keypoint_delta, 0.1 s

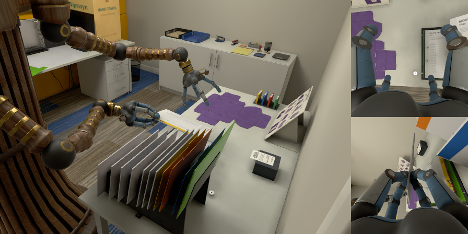R -58 655 1037, 99 10 -11, -4 86 51, 3, tips 0 -11 178, 12 1 177, 1 11 177, -11 -1 177. L 194 659 1277, 50 84 -19, 11 -28 -95, 195, tips 0 110 179, 110 0 179, 0 -110 179, -110 0 179. Base. Camera 896, 3 53 85, 100 -6 0

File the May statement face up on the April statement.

R514555529499490490502481486t501524483i469493477m492468476r527506481 L500500500t500500500i500500500m500500500r500500500 B500500500
